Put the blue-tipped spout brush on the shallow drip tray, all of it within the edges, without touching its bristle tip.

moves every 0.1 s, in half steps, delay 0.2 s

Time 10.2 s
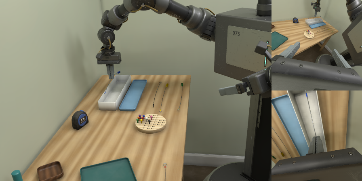C525 R459637587500600500402500520002e506535557 L566590441455547576585496553110e658582386

R541500493e520484482
R569500486e531480462
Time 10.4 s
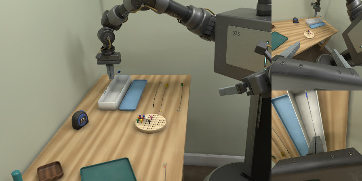C525 R459637587500600500402500520002e506535557 L566590441455547576585496553110e658582386

R588504483e536480453
R594516482
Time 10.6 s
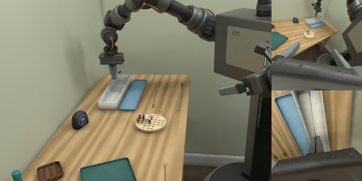C525 R464637586500600500402500519002e508534556 L566590441455547576585496553110e658583386

R586532483
R563550487
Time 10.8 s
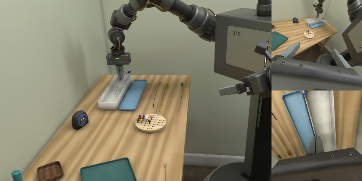C525 R473638584500600500402500520002e512532551 L566590441455547576585496553110e658582386

R541560491
R520562498
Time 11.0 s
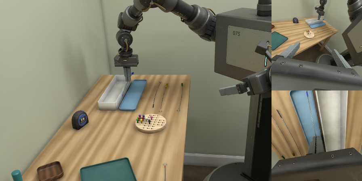C525 R482641583499600500402499519002e514532547 L566590441455547576585496553110e658582386

R508558501
R502550500
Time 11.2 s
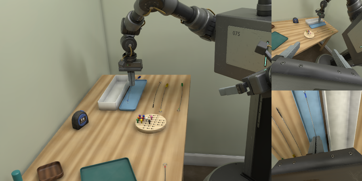C525 R485648582500600500402500519002e513535544 L566590441455547576585496553110e658582386

R500542500e482530502
R500530500
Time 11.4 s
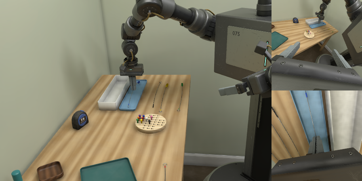C525 R486654582500600500402500519002e510540544 L566590441455547576585496553110e658582386

R500522500
hold
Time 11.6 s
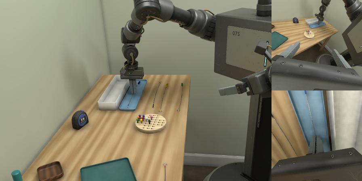C525 R486658582500600500402500519002e508543544 L566590441455547576585496553110e658583386

hold
hold
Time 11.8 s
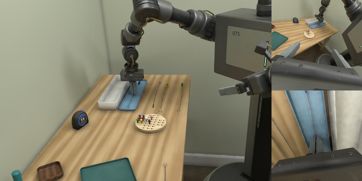C525 R486659582500600500402500519002e507545544 L566590441455547576585496553110e658583386

hold
R500500500
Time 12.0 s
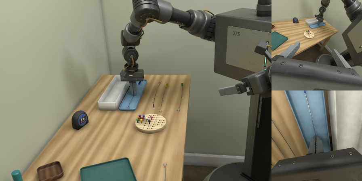C525 R486660582500600500402500520002e507546544 L566590441455547576585496553110e658583386

hold
hold
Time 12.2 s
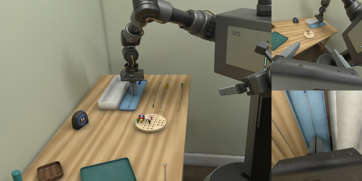C525 R486660582500600500402500520002e507546544 L566590441455547576585496553110e658583386

hold
hold
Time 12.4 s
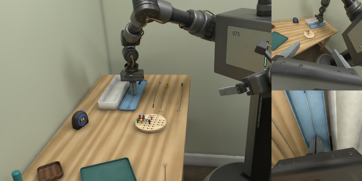C525 R486660582500600500402500519002e507546544 L566590441455547576585496553110e658583386

R500500500500500500514
hold
hold
